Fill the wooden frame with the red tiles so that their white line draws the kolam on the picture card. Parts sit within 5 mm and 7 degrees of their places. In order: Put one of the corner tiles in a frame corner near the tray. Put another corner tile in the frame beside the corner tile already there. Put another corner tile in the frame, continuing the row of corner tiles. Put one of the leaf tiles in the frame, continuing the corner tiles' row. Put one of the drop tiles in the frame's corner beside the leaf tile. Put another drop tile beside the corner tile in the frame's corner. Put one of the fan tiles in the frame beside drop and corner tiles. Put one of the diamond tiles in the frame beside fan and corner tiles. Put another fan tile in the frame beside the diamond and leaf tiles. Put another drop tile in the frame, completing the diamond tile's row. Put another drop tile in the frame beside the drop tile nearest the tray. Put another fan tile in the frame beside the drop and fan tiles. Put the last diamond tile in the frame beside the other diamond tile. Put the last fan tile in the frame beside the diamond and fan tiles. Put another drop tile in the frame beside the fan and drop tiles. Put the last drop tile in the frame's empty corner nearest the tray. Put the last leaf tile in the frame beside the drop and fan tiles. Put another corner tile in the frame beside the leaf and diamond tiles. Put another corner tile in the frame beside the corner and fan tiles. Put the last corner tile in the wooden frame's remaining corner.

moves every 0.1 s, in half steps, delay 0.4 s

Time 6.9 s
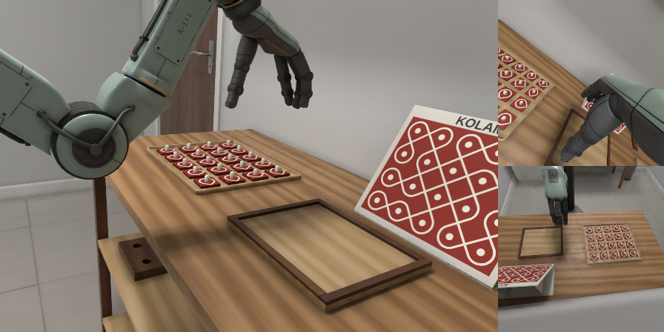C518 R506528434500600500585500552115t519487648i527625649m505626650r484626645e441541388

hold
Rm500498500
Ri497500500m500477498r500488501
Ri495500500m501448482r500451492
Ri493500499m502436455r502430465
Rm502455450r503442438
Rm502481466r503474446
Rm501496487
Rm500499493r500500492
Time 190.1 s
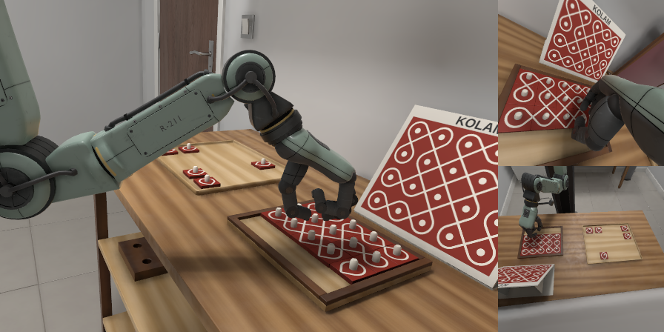C518 R528571396502600499600498504006t522538629i524574631m508552589r487548580e422552377

R438500584503468503500
R440500585501466501500
R440502585501466501500
R440502585501466501500
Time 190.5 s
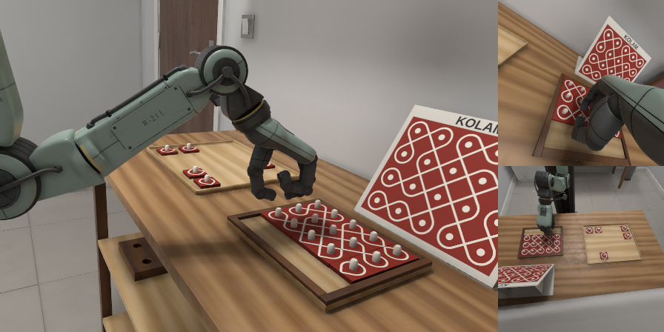C518 R515571414501600499596499529006t522538629i524574631m508552589r487548580e415553378

R440502585501466501500
R440502585501466501500
R440506585503464503500
R441512584503464503500
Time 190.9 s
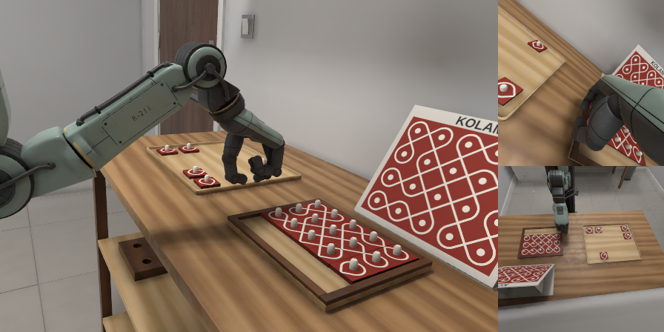C518 R502571433501600499586500552006t522538629i524574631m508552589r487548580e411554378

R447518575501468501500
R456522562501472501500
R468524545503480500500
R480522526503488500500
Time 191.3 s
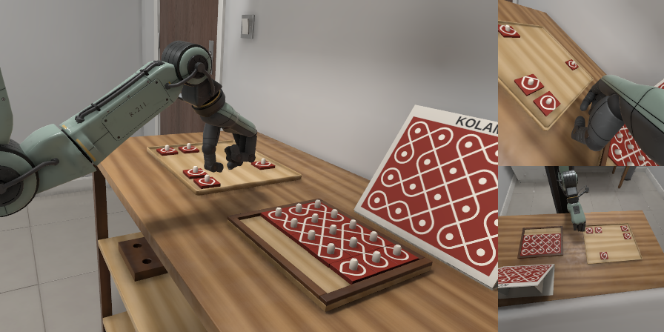C518 R488571451500600499569500572006t522538629i524574631m508552589r487548580e411554379

R491518511501494501500
R498512504
hold
R500502500
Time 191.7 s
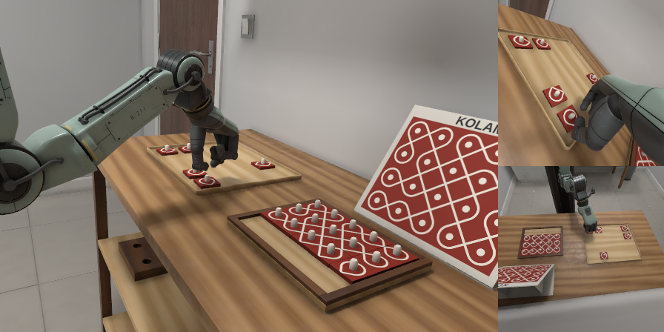C518 R480576463501600499555500584006t522538629i524574631m508552589r487548580e411554381

hold
hold
hold
hold
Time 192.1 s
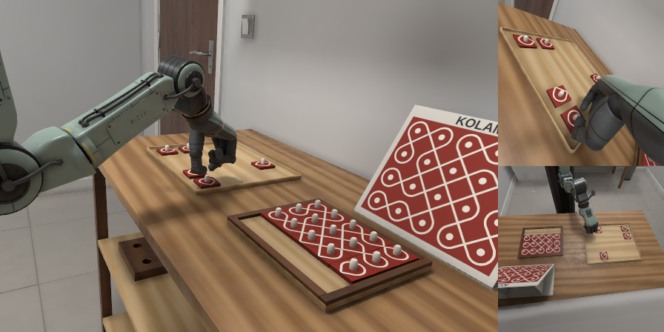C518 R479578464500600500553500584006t522538629i524574631m508552589r487548580e410554381

R500510500
R499518501
R499522501
R500520500
R500516500
R500510500
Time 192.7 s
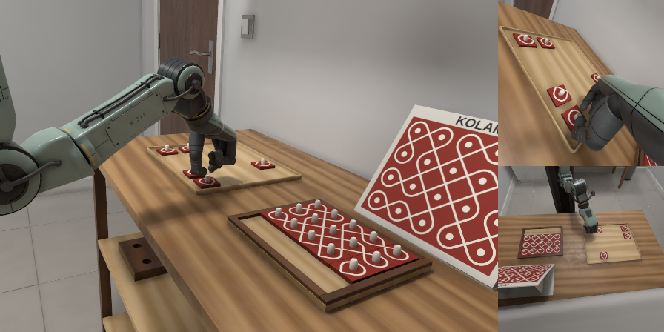C518 R479580464500600500554500584006t522538629i524574631m508552589r487548580e410554380

hold
hold
Rt500502500i500498500
Rt500505500i500495500
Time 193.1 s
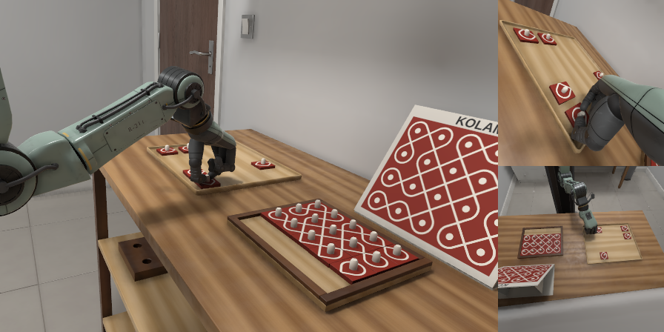C518 R479584464500600500554500584006t522538629i524574631m508552589r487548580e409554379

hold
Rt500504500i501495500
Rt500499499i500499500
Rt500501498i500498499m500500499r500500499
Rt500504497i500496497m500500496r500500496
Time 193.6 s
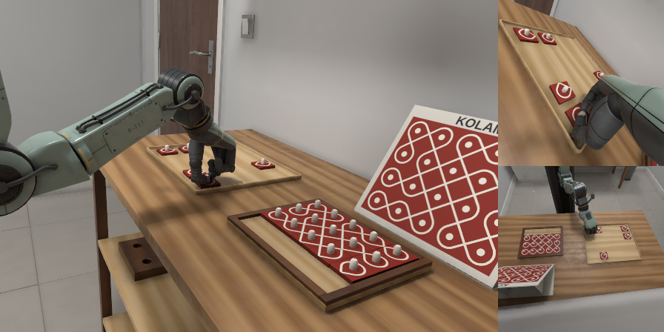C518 R479584464500600500554500584001t522541629i524571631m508552589r487548580e409554379

Rt501506497i501495497
Ri501496498m500500496r500500496
Ri501495498m500500496r500500497
Rr500500497
Rm501500496r500500497
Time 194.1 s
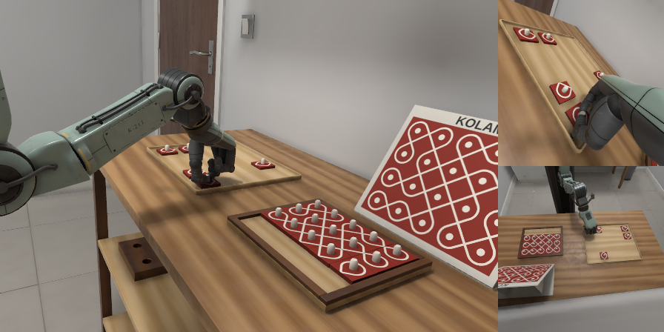C518 R479584464500600500554500584000t522542628i524569630m508552587r487548577e409554379

Rm501500496r500501497
hold
R500492500m500500497r500501497
R501484499
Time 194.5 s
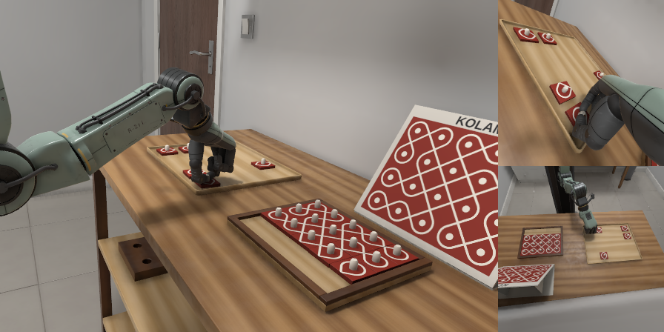C518 R479584464500600500554500584000t523542628i525568630m508552582r487548573e409554379

R503474494m500501498r500501498
R506464486
R517456468500498500500t500503499i500497499m500501499r499502499
R528454450t500501500i500498500m500500501r500501500
